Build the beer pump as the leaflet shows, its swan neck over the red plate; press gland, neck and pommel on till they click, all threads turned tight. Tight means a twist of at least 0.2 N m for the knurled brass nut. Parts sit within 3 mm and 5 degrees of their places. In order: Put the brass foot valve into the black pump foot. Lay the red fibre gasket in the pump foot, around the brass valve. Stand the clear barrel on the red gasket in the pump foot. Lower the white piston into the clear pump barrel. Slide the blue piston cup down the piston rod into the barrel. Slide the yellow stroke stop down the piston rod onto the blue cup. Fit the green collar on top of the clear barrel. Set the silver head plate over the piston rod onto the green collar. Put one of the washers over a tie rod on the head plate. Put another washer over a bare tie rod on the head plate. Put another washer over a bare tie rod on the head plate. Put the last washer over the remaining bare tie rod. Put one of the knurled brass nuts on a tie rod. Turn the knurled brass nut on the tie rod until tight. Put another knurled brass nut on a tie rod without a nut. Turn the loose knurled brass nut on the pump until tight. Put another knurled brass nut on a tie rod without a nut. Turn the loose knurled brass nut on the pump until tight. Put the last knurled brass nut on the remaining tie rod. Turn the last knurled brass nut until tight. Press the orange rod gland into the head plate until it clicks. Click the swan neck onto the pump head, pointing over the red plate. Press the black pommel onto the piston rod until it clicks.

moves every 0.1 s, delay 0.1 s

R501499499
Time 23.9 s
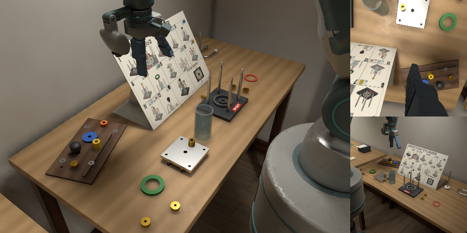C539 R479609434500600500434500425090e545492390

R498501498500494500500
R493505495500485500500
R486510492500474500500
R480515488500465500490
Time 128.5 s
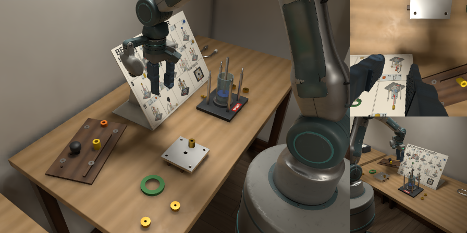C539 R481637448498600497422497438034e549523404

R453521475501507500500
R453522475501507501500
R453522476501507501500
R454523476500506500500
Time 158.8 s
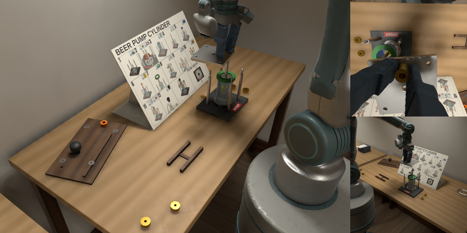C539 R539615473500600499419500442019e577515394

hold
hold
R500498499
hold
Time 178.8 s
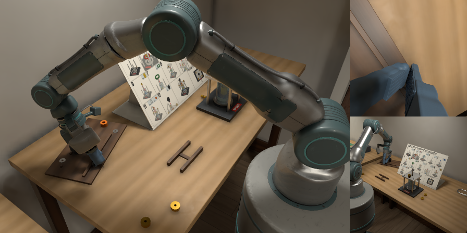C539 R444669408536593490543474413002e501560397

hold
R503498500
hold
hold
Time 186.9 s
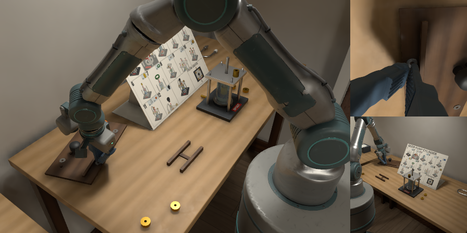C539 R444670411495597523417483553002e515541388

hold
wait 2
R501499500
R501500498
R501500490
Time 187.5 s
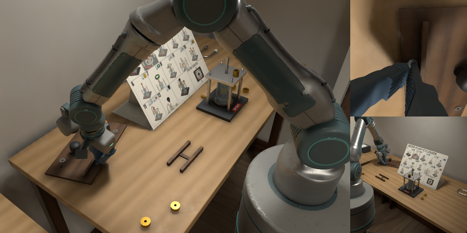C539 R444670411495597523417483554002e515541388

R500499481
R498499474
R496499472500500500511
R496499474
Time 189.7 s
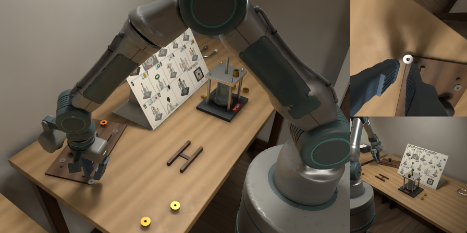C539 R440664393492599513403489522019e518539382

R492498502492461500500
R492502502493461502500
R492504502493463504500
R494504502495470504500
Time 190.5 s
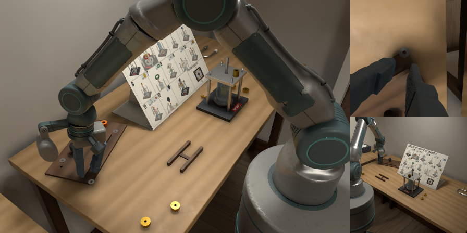C539 R435667395486599491414483451022e516541390

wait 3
R501499499500499500500
R501498497
hold
hold
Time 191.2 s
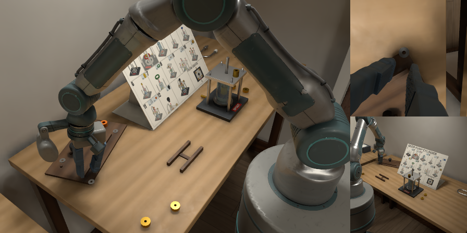C539 R435667394486599491415483451022e516541390

hold
R506501493500500501503
R510502485
R513502479
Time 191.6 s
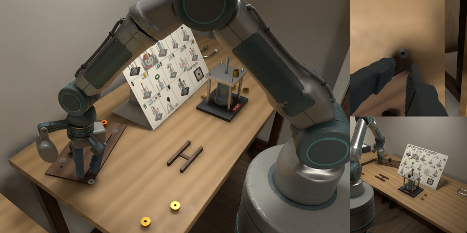C539 R436667392485599491415483451022e517540388

R512503481
R508506488
R503509496500500500500
R501509501
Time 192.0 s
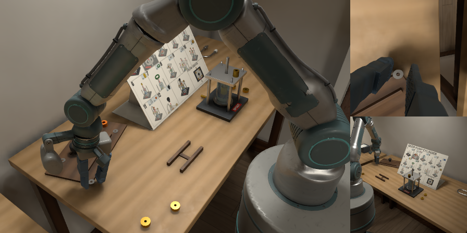C539 R439670385485599491415483451025e517540385

R500506503
R501504503
R501503501
R501502500
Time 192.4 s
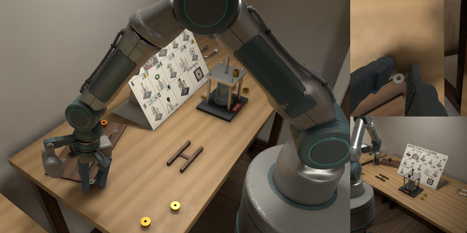C539 R439673386485599491415483451025e515541386

hold
hold
R501500500500500500489
hold
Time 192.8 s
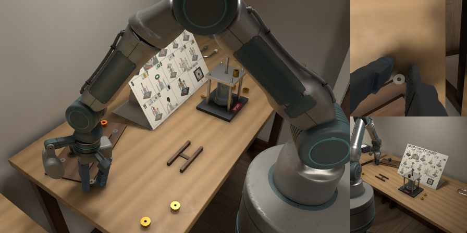C539 R439673386486599492415483451025e515542386

hold
hold
hold
hold
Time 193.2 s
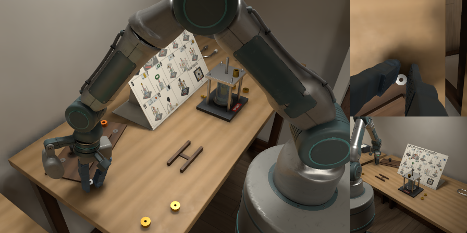C539 R439673386486599492415483450015e515542386

R501501500500500500494
hold
hold
hold
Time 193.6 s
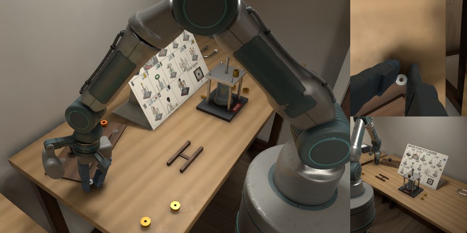C539 R439673386486599492415484450015e515542386

hold
hold
R501499500
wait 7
R501498500500500500510
R501498500500500500503
hold
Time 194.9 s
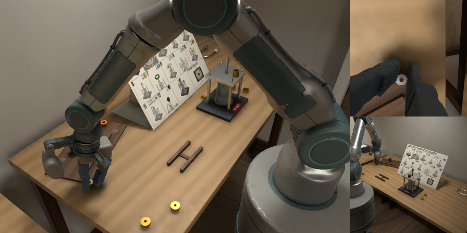C539 R439673386486599492415484450021e515542386

R501499500
R501500500500500501496
hold
R501500500500500500497
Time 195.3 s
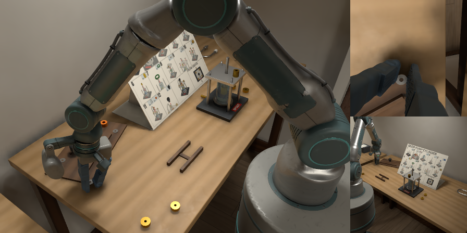C539 R439673386485599492415483450014e515541386

hold
hold
hold
R500501500499500501509
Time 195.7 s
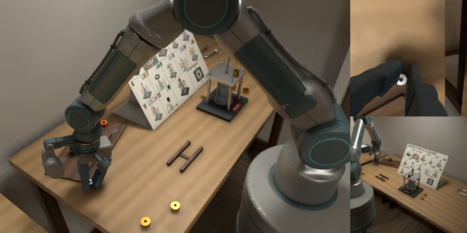C539 R439673386486599492415484451012e515541386

R501501500
hold
hold
hold
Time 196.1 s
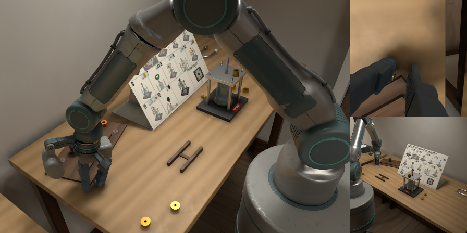C539 R439673386485599491415483451021e515542386

hold
hold
R502498499
R503498498
R503498497
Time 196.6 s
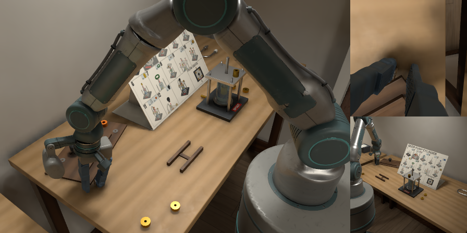C539 R439673386485598491415483451021e515541386

R503499497
R503499497
R504498497
R504498497
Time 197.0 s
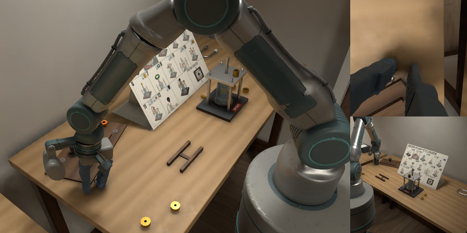C539 R440673385485598491415483451021e516541385

R503498497
hold
hold
R501499500
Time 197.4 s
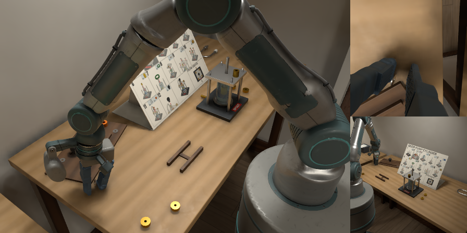C539 R441673384485598491415483451021e516540385

hold
R501499500500500500496
R502498501499500502500
R504498502497500505493
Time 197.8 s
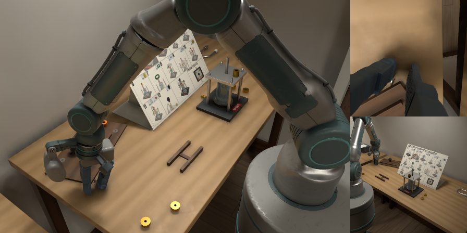C539 R441673384485598491415483451019e516540385

R505498502496500507500
R505498503495500508496
R504499502495500509500
R504499502494500510500
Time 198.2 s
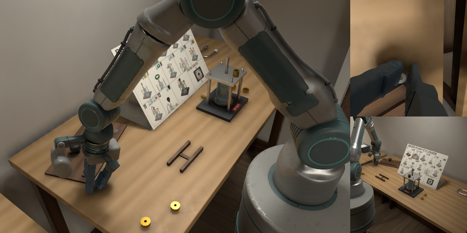C539 R442673385475596485417471452010e519538388

R504499501495500509500
R503498502496500508500
R502499501496500507500
R502499501496500508503
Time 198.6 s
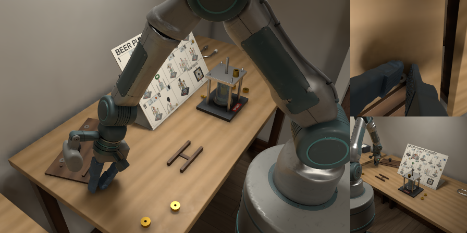C539 R443673385463591479422458455010e521537391

R502500499495499508500
R502500500495500507497
R503502500495500507500
R503503500496500507489
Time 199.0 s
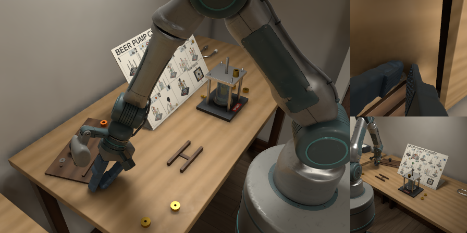C539 R443672385454584473427446458010e522537393

R502504500496500507500
R500500500496500507500
R501500500497500505500
hold
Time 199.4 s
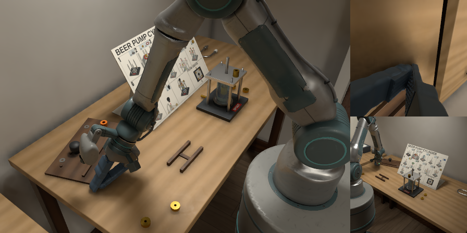C539 R443673386445577468433437461000e520538396

hold
hold
R501493499501500498500
R502488498502500496500
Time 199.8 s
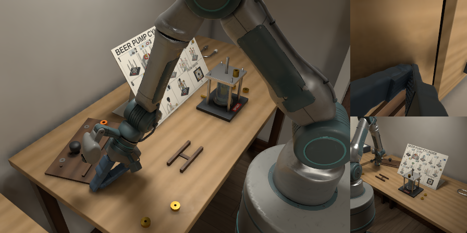C539 R443673386445577468434436461000e521538396

R502486498504500492500
R502489499506500489500
R500491500507500488500
R500492500507500488500
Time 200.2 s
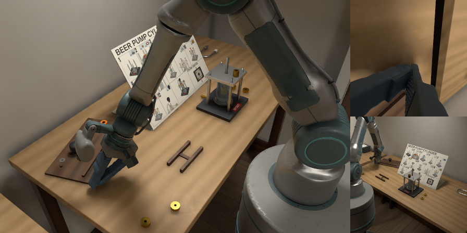C539 R443668385455585474426447457000e525534391

R500493500507500488500
R501493500506500489500
R502494501506500490500
R502495502505500492500
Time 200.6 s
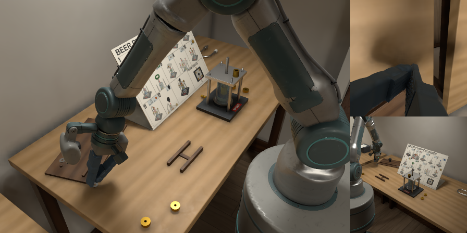C539 R443666385469593482419464453000e525534388

hold
R502498500
hold
hold
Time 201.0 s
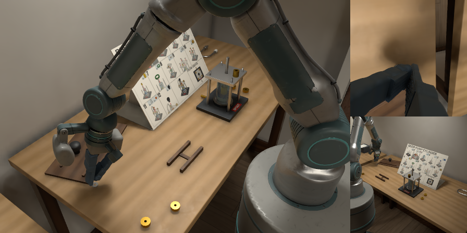C539 R443665386474596485417470452000e524534387

hold
R501499500503491500500
R501499501507482499500
R500500500510472498500
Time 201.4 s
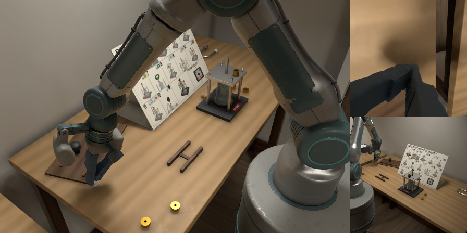C539 R443665386476596486422472444000e524534387

R500500500512464497500
R501500500512460497500
R501499500511459496500
R501499501510459495500
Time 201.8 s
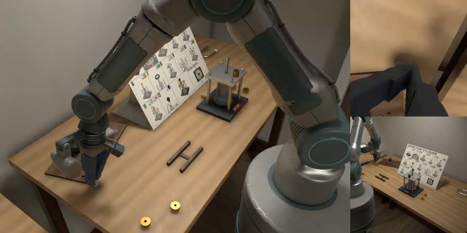C539 R443665386485599492460487409000e521537385

R500500501509459494510
R500500500507459493506
R501499499506458493500
R501499500505458492500
